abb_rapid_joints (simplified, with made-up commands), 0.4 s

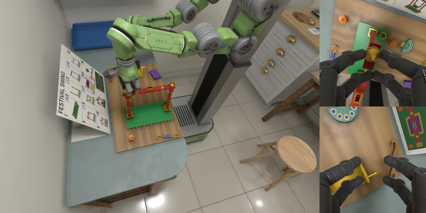R joints -15 -27 76 47 27 -91 63, 535 -74 119, 33 9 -94, 89 -37 28, 34, tips 18 -25 146, 18 25 147, -18 25 146, -18 -25 146. L joints 3 -2 90 21 53 -139 156, 545 224 263, 0 0 -100, 27 -96 0, 19, tips 19 18 146, 18 -18 146, -18 -6 142, -18 6 142. Torso joints 804. Base. Camera 579 673 813, -21 -51 -84, -96 27 8
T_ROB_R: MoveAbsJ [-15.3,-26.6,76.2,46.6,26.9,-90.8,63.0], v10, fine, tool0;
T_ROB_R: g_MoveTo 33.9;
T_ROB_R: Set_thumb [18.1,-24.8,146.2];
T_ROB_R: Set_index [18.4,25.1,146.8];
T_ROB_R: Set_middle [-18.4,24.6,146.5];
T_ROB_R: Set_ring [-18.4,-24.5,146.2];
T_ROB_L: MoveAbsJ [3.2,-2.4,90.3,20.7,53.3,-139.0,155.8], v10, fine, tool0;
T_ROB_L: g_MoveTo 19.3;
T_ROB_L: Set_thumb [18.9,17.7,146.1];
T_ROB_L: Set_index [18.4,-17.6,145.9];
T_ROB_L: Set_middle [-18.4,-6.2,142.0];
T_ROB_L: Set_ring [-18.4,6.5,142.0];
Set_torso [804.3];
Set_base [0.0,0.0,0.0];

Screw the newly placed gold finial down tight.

T_ROB_R: Set_thumb [18.1,-25.5,146.2];
T_ROB_R: Set_index [18.4,25.1,146.2];
T_ROB_R: Set_middle [-18.4,24.4,146.2];
T_ROB_R: Set_ring [-18.4,-24.0,146.3];
T_ROB_L: MoveAbsJ [4.0,-2.0,87.9,23.9,55.2,-141.6,137.3], v40, fine, tool0;
T_ROB_L: g_MoveTo 4.3;
T_ROB_L: Set_thumb [18.0,10.2,144.1];
T_ROB_L: Set_index [18.4,-7.6,143.0];
T_ROB_L: Set_middle [-18.4,-8.0,143.1];
T_ROB_L: Set_ring [-18.4,8.0,143.1];
Set_base [0.0,-0.1,0.0];
